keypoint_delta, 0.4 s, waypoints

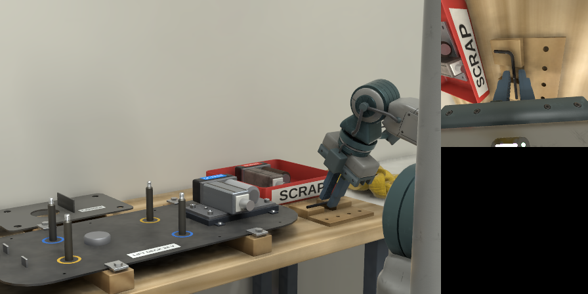R 211 359 1355, -29 89 36, 53 46 -71, 13. Camera 1192, 0 19 98, 100 0 0

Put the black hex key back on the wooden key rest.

R519438476484488519513512483
